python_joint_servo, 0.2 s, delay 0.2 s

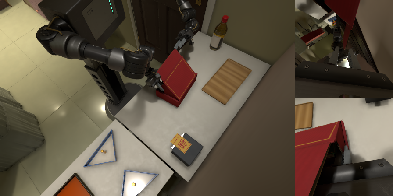R joints 84 -6 -128 104 -74 -47 34, 491 -56 94, 59 -5 -81, -10 -99 -1, 3. L joints 52 54 -87 86 -8 61 3, 477 202 212, -7 -100 0, 72 -5 70, 28. Torso joints 918. Base. Camera 739 -523 1005, -30 35 -89, 87 47 -10
right.servo_j([1.460, -0.109, -2.233, 1.814, -1.299, -0.820, 0.597])
right.gripper.move(0.003)
left.servo_j([0.909, 0.938, -1.515, 1.497, -0.146, 1.061, 0.058])
left.gripper.move(0.028)
torso.move(0.918)
base.move(0.000, 0.000, 0.000)

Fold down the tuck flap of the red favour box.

right.servo_j([1.460, -0.106, -2.234, 1.818, -1.296, -0.826, 0.598])
right.gripper.move(0.004)
left.servo_j([0.930, 0.865, -1.521, 1.493, -0.165, 1.028, 0.051])
